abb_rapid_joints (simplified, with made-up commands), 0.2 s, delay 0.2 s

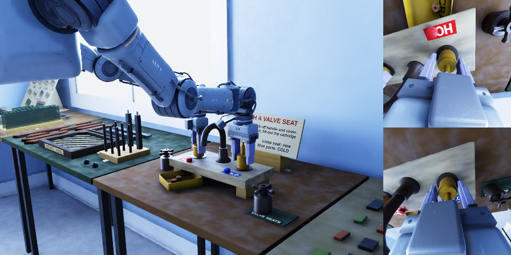R joints 43 -10 -9 43 12 -87 6, 643 -114 105, 0 0 -100, -7 -100 0, 52. L joints 59 -5 -21 19 -48 -70 -143, 641 94 104, 0 0 -100, 41 91 0, 52. Torso joints 602. Base. Camera -298 -852 496, 67 70 -23, 72 -70 -4
T_ROB_R: MoveAbsJ [43.5,-9.9,-9.3,42.5,11.9,-86.6,5.8], v10, fine, tool0;
T_ROB_R: g_MoveTo 52.2;
T_ROB_L: MoveAbsJ [58.6,-5.1,-20.6,18.6,-48.4,-69.8,-142.5], v10, fine, tool0;
T_ROB_L: g_MoveTo 52.2;
Set_torso [602.4];
Set_base [0.0,0.0,0.0];

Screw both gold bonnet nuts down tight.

T_ROB_R: MoveAbsJ [44.2,-7.1,-8.8,42.1,-13.4,-86.8,-22.5], v60, fine, tool0;
T_ROB_L: MoveAbsJ [51.5,-5.6,-12.8,30.4,-40.0,-79.4,-101.4], v300, fine, tool0;
Set_torso [601.2];
Set_base [0.0,-0.2,0.0];
